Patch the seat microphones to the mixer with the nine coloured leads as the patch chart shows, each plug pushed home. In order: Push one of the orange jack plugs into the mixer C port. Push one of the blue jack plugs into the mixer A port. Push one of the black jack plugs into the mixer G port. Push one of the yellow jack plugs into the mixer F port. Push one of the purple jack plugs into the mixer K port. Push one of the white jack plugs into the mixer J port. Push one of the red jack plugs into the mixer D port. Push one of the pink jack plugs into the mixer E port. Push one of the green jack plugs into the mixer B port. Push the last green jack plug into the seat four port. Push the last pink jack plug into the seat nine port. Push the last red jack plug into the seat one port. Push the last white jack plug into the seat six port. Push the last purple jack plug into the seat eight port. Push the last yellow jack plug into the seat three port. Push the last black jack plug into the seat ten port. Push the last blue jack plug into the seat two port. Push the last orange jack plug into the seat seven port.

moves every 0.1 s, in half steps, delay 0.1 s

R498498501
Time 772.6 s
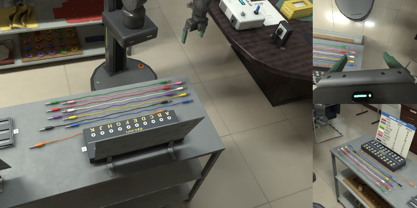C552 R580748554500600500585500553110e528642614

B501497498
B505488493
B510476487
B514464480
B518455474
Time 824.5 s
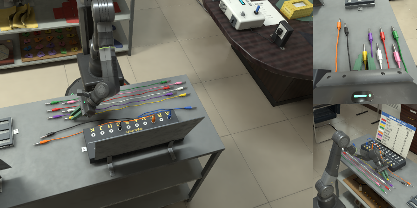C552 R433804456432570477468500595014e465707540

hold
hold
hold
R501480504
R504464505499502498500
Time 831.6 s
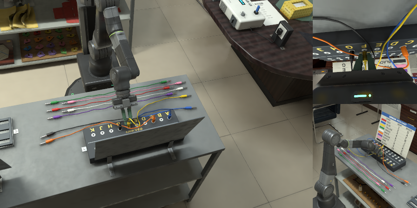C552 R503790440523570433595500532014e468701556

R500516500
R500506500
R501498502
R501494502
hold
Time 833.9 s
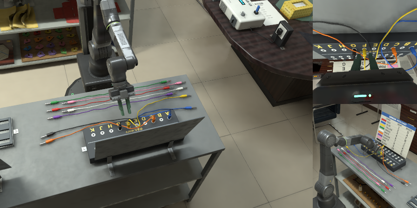C552 R499781451526579445591500542023e463699566

R466476551525472514500
R453484539525472516500
R441488524523474517500
R433492514521474518500
R431496509520474520500
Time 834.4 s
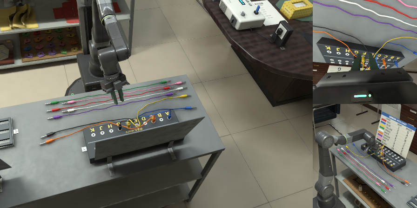C552 R488775462525592470577500564023e459698569

R430498502521472522500
R431498498519472523500
R430500496517474523500
R432500495515474522500
R434500495515474522500
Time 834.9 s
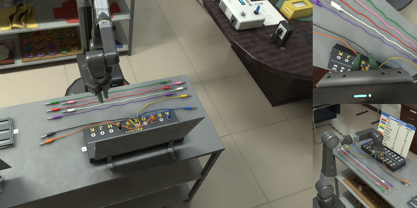C552 R470774463512599491558500581023e460700559

R432500495513474525500
R433498493512474526500
R433498491510474526500
R435500492510474526500
R435502492508472527500
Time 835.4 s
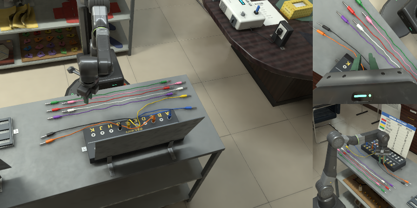C552 R452774461491599504536500593023e460702550

R435502492506472528500
R435504492506474528500
R437506491504474528500
R437506491502474527500
R438508493500474528500
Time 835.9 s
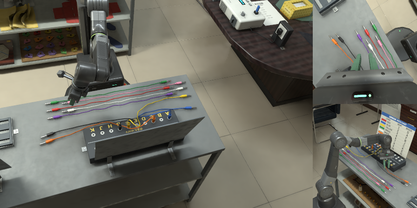C552 R434775458465594504512500599023e459704546

R440512493500472528500
R442518494498472529500
R445526495495474527500
R457538494495474527500
R471548496495474527500
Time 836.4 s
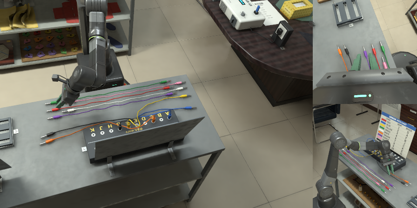C552 R418780456443582492487500599023e457703547

R485554499493476522500
R496554501494482517500
R501544502495490510500
R501532502
R499516503
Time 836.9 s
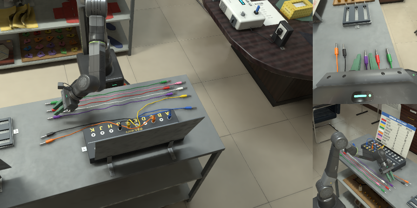C552 R414794455432570478469500595023e458704545

hold
hold
hold
R501512504500498500500
R502528506
R502532506
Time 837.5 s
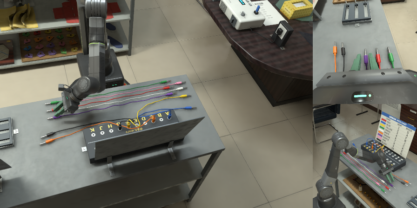C552 R414797455432570477468500595023e457705543

R501528502
R501522502
R501516502
hold
hold
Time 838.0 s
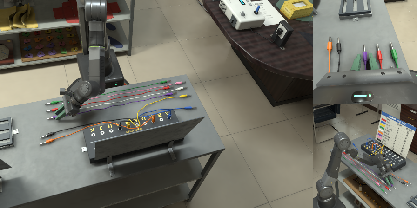C552 R415804456432570477468500595023e458706540

R499500503500500500477
hold
hold
hold
hold
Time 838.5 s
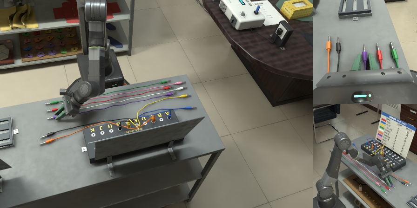C552 R414804456432570477468500595014e458706539

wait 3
R503480503
R505462502499502498500
R506458504502510489500
R505466507506520481500
R505468509506526476500
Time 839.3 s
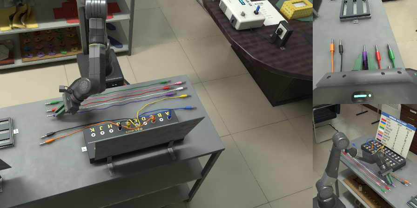C552 R415799456434572479471500596014e458705543

R508470510505526475500
R510470509505526473500
R511470507503526473500
R515472505503526473500
R517474506500528472500
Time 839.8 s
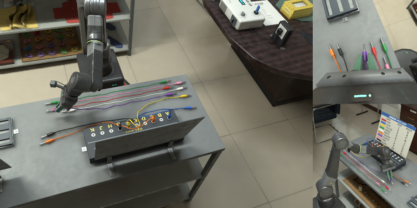C552 R417791458450587497494501600014e456704544

R521476505498528473500
R525476504497526474500
R528480500497526474500
R530482500495526474500
R533484498493526475500
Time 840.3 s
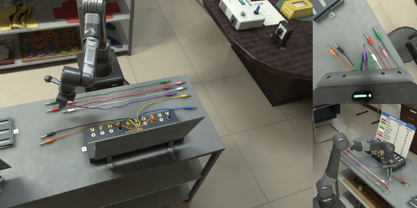C552 R423785458474596505520500598014e454705543

R535484498492526473500
R535488498490528474500
R535490498491528476500
R537490497489526476500
R538490494487526475500
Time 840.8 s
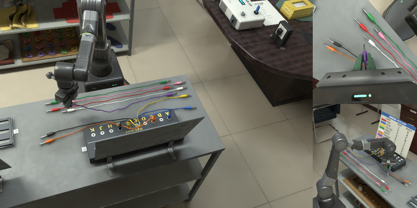C552 R433781457498600501544500590014e453704545

R538490494485526476500
R538492492483526478500
R536492489483526478500
R536490489483526478500
R536492487482526481500
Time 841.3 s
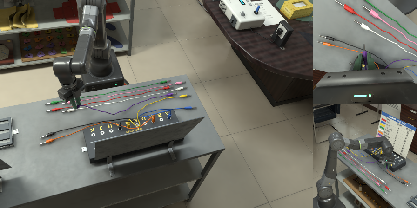C552 R443780455517597485564500577014e453702552

R537492484480526482500
R535494480479526482500
R532496477477526483500
R531498474477526485500
R528498472477526485500
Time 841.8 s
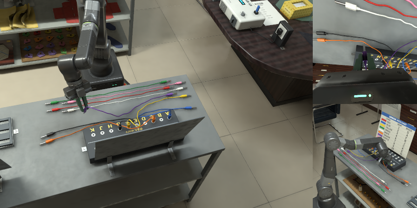C552 R452778449527589462581500558014e454700559

R523500470476528488500
R522502466476526488500
R520504461477524489500
R517506455480520492500
R518510451488512496500
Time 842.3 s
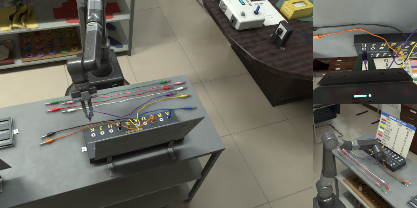C552 R458779440524575439593500537014e455699561

R518512446
R517510453
R512506468
R505500485
hold
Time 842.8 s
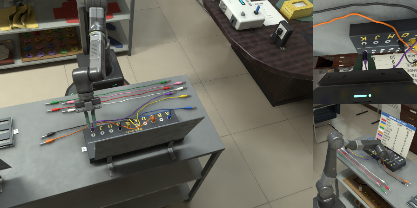C552 R463782427522571434595500532014e457702551

R501498502
hold
R501500502
R501502502
R501506504502500499500
R501508504
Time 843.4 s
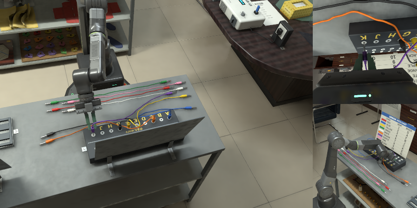C552 R463782427522571433595500532014e457702551

R501508502
R501514502
R499522503
R501528502
R501532502
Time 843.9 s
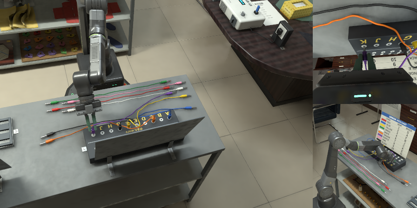C552 R463786427522572434595500532014e458703549

R501536502
R501540502
R501532502
R501518502
R501508502
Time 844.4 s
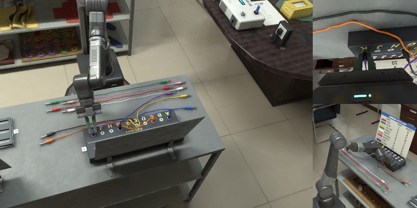C552 R463791427523570432595500532014e458703547

R501498502
R501496502
hold
hold
R501496502500500500510
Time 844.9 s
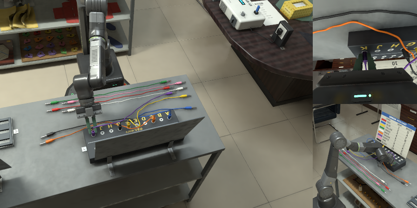C552 R463791427522572434595500532014e458703547

R501496502500500500509
hold
hold
hold
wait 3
R495484517
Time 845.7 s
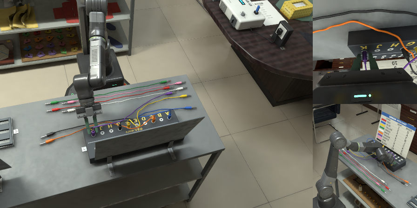C552 R463790427522572434595500532023e458703547

R491470529500498500500
R487464535508490504500
R487468533518480508500
R488472532523474511500
R488474532524472512500
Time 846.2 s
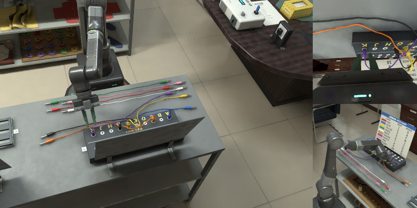C552 R460783434526578443591500541023e456701553

R487476533524472512500
R487480533523472515500
R487482535523472515500
R487484535521472518500
R485486533521472518500
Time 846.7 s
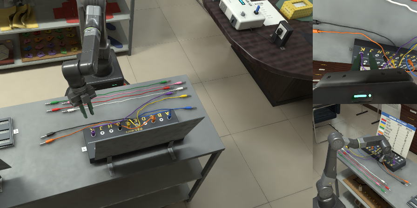C552 R457778443526591468577500563023e455702551

R483488534520472518500
R480488533518472521500
R480488531517472522500
R477492530517474522500
R474494529515474522500
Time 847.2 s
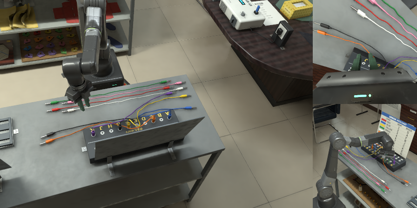C552 R451775451514598490558500581023e456703549

R472496528513472523500
R471498526513472525500
R470500524512472526500
R470500522510472526500
R468500523508472527500
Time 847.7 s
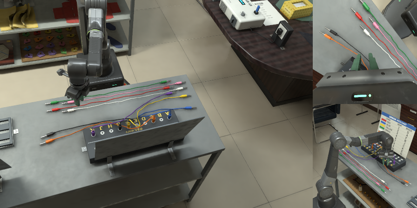C552 R444774458493600503535500594023e457703547

R468502523507472525500
R469504520505472526500
R471506519503472526500
R471510519504474528500
R473514519502474527500
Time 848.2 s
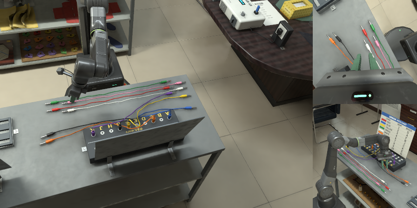C552 R435776463468595503509500600023e458702551

R478520515500472528500
R481524513497472527500
R486530509497472527500
R492534507495472527500
R497534503495472525500
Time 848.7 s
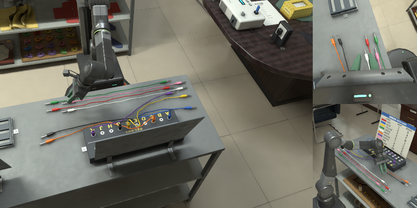C552 R430782466446583491484500599023e459700556

R501534502493472526500
R500538500491476522500
R501540502494480517500
R501536502497488510500
R501530502
